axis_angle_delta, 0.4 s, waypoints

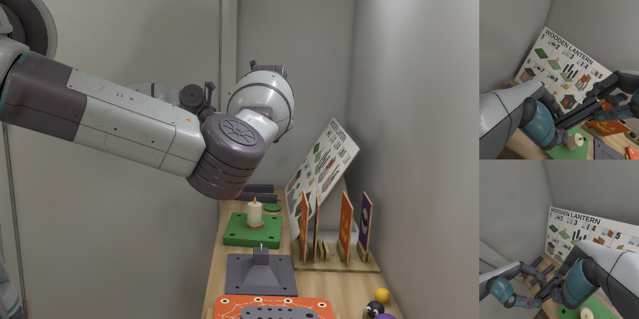R 640 381 1084, -40 52 -76, 92 27 -29, 10, tips 21 35 153, 24 75 155, 9 55 79. L 598 441 1023, 9 -83 -56, -90 -31 32, 25, tips 22 -33 153, 30 -79 155, 6 -79 155. Base. Camera 335 -972 1414, 17 95 -27, 98 -17 2

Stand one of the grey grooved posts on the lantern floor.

right position: 1.0 -2.1 -0.5; rotation: -0.58 -0.56 -0.59 5.6; gripper: 0.0; thumb: 0.1 1.3 -0.3; index: 0.2 -1.2 -0.3; middle: 0.0 0.1 0.0
left position: -0.3 5.0 3.0; rotation: 0.80 0.14 0.58 6.7; gripper: 4.3; thumb: 0.0 0.8 0.0; index: 0.0 -1.1 0.0; middle: 0.0 -1.0 -0.1
